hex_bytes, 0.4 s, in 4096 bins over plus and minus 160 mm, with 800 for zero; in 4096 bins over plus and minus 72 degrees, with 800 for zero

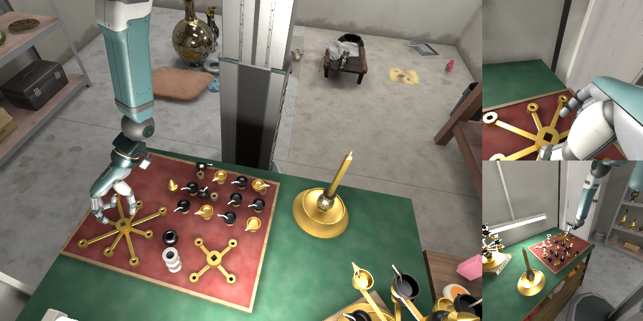R -291 632 337, 18 90 -41, -92 0 -40, 32, tips 15 14 124, 15 79 125, 6 44 74. Base. Camera 700, 3 77 64, 100 -3 0

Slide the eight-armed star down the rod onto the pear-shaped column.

7A580096C80A7FE7F4A95800800800800800800800800800800800800
